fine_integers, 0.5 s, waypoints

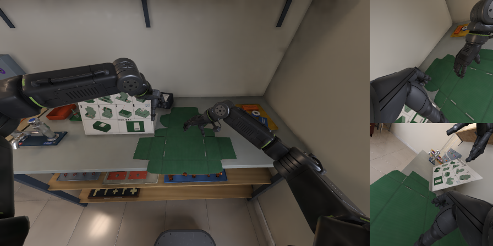R 546 -50 115, 2 7 -100, 30 95 7, 81, tips 13 -10 103, 18 89 104, 3 90 105, -11 90 102, -24 88 86. L 532 106 264, -11 -3 -99, -94 32 9, 81, tips 13 10 103, 18 -89 104, 3 -90 105, -11 -90 102, -24 -88 86. Base. Head 0 45. Camera 136 0 594, 71 0 -71, 0 -100 0
54611,-4988,11546,4715,30911,1089,8060,1255,-1037,10328,1774,8901,10427,331,8963,10528,-1055,8992,10217,-2367,8785,8575,53228,10625,26380,17705,-24677,-602,8060,1263,1034,10330,1774,-8904,10425,334,-8954,10525,-1054,-9011,10210,-2365,-8788,8574,0,0,0,-47,7830

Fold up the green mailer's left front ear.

54608,-4978,11560,4713,30913,1084,8060,1252,-1034,10330,1776,8898,10428,330,8961,10529,-1056,8989,10218,-2367,8783,8577,49037,8881,18469,11332,-27312,1079,8060,1263,1034,10330,1774,-8904,10425,333,-8954,10525,-1055,-9011,10210,-2366,-8788,8574,11,-2,0,-52,7828
